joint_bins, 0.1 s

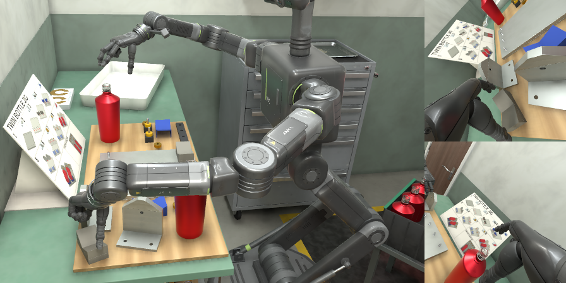R joints 92 68 -71 100 90 -45 3, 573 -281 288, 36 21 -91, 79 45 42, 96, tips 15 -12 123, 24 104 125, 6 106 126, -10 41 67, -21 39 59. L joints 81 43 -73 49 109 -66 -75, 644 339 77, 19 7 -98, -36 93 0, 96, tips 15 12 123, 23 -106 124, 6 -106 125, -10 -40 67, -22 -38 64. Torso joints 253. Base. Camera 545 1196 762, -19 -87 -46, -98 19 5

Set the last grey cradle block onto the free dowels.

128 128 128 128 128 128 128 255 128 128 128 128 128 128 128 128 128 128 128 128 128 128 128 125 128 129 129 128 131 127 255 128 128 128 128 128 128 128 128 128 128 128 128 128 128 127 128 128 128 128
